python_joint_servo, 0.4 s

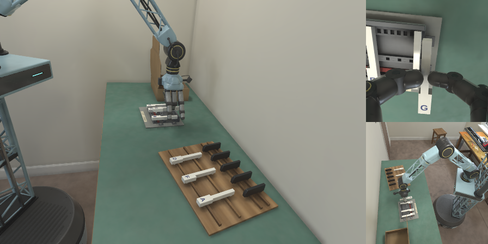R joints -30 47 1 94 2 39 88, 674 377 104, -1 3 -100, 52 -85 -3, 5, tips 0 -17 158, 30 105 172, 0 11 161, -30 96 176. Torso joints 580. Base. Camera 879 -593 555, -12 87 -47, 98 18 10
arm.servo_j([-0.525, 0.817, 0.018, 1.641, 0.032, 0.679, 1.535])
arm.gripper.move(0.005)
arm.move_thumb(0.000, -0.017, 0.158)
arm.move_index(0.030, 0.105, 0.172)
arm.move_middle(0.000, 0.011, 0.161)
arm.move_ring(-0.030, 0.096, 0.176)
torso.move(0.580)
base.move(0.000, 0.000, 0.000)

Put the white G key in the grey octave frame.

arm.servo_j([-0.625, 0.860, 0.008, 1.622, 0.059, 0.647, 1.638])
arm.gripper.move(0.000)
arm.move_thumb(0.000, -0.009, 0.154)
arm.move_index(0.030, 0.109, 0.169)
arm.move_middle(0.000, -0.001, 0.153)
arm.move_ring(-0.030, 0.095, 0.176)
